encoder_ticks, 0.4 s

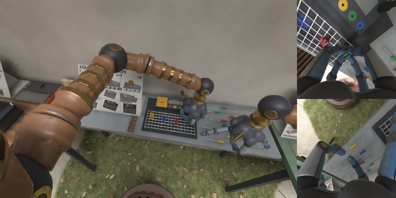R joints 82 86 -103 139 77 -85 61, 438 -349 129, 0 0 -100, 100 -5 0, 16, tips 0 -18 163, 146 0 158, 0 18 163, -146 0 158. L joints 3 88 -109 90 87 -71 -93, 587 -168 49, 0 0 -100, 100 -2 0, 19, tips 0 19 178, 19 0 178, 0 -19 178, -20 0 178. Torso joints 386. Base. Camera 113 9 766, 63 11 -77, 17 -99 0
2977,3023,875,3631,2925,1084,2744,16,0,-18,163,146,0,158,0,18,163,-146,0,158,2079,3045,805,3074,3037,1245,990,19,0,19,178,19,0,178,0,-19,178,-20,0,178,386,0,0,2048

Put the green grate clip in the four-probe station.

2977,3023,875,3631,2925,1084,2744,16,0,-18,163,146,0,158,0,18,163,-146,0,158,2079,3040,802,3071,3031,1249,990,4,0,10,173,5,1,171,0,-6,171,-6,1,171,386,0,0,2048
